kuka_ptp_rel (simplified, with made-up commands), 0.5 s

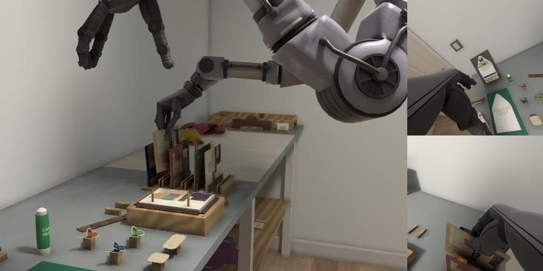R joints 10 31 82 45 -52 15, 552 -442 175, 12 39 -91, 96 -28 0, 0, tips 16 39 124, 21 52 126, 5 51 125, -11 49 121, -28 48 109. L joints 26 16 116 -164 104 -172, 527 210 393, 0 -1 -100, -100 0 0, 96, tips 15 12 123, 26 -105 124, 5 -106 125, -16 -106 122, -40 -102 103. Torso joints 714. Base. Camera 387 899 407, 4 -98 -18, -100 -4 1

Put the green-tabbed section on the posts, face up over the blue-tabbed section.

R: PTP_REL {A1 0.07, A2 -4.46, A3 12.74, A4 2.65, A5 -4.14, A6 17.09}
R: GRIP(0.5)
